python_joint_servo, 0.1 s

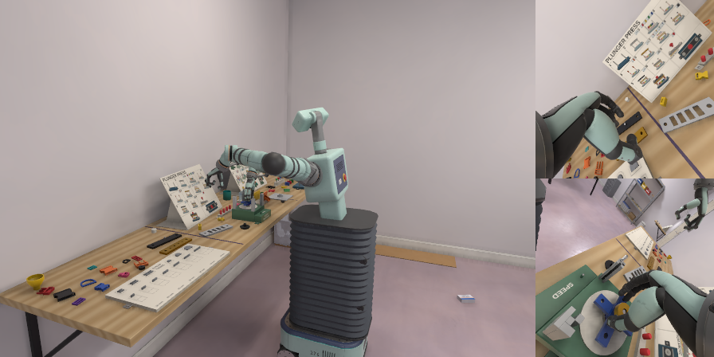R joints 69 34 -48 101 106 -87 6, 458 24 112, 0 0 -100, 0 100 0, 36, tips 13 15 105, 20 63 106, 6 63 105. L joints 134 112 -115 122 103 -69 57, 468 384 253, 0 0 -100, -100 0 0, 21, tips 14 -16 91, 14 -63 91, 6 -37 62. Torso joints 190. Base. Camera -419 1828 687, 38 -90 -22, -92 -39 1
right.servo_j([1.210, 0.588, -0.831, 1.771, 1.843, -1.517, 0.113])
right.gripper.move(0.036)
right.move_thumb(0.013, 0.015, 0.105)
right.move_index(0.020, 0.063, 0.106)
right.move_middle(0.006, 0.063, 0.105)
left.servo_j([2.338, 1.959, -2.014, 2.126, 1.800, -1.200, 0.997])
left.gripper.move(0.021)
left.move_thumb(0.014, -0.016, 0.091)
left.move_index(0.014, -0.063, 0.091)
left.move_middle(0.006, -0.037, 0.062)
torso.move(0.190)
base.move(0.000, 0.000, 0.000)

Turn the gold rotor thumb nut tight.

right.servo_j([1.210, 0.590, -0.827, 1.754, 1.850, -1.518, 0.094])
right.gripper.move(0.035)
right.move_thumb(0.012, 0.015, 0.105)
right.move_middle(0.005, 0.063, 0.105)
left.gripper.move(0.022)
left.move_thumb(0.014, -0.015, 0.090)
base.move(0.000, 0.000, -0.001)
